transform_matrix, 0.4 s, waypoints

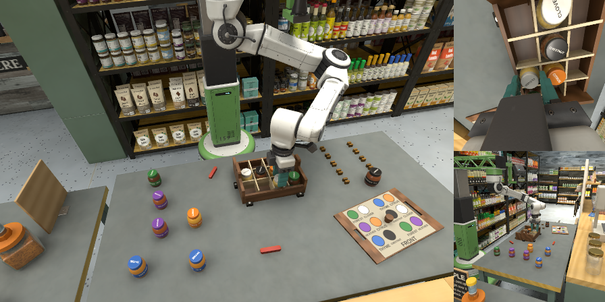R 688 83 68, 0 0 -100, -100 1 0, 42. Base. Camera 1214 -148 689, -75 9 -66, 17 98 -7
matrix: -0.005 -1.000 -0.001 0.688 -1.000 0.005 -0.003 0.083 0.003 0.001 -1.000 0.068; gripper: 0.042
base: 0.000 0.000 0.000

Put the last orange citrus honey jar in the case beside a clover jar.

matrix: -0.005 -1.000 -0.001 0.691 -1.000 0.005 -0.003 0.074 0.003 0.001 -1.000 0.096; gripper: 0.054
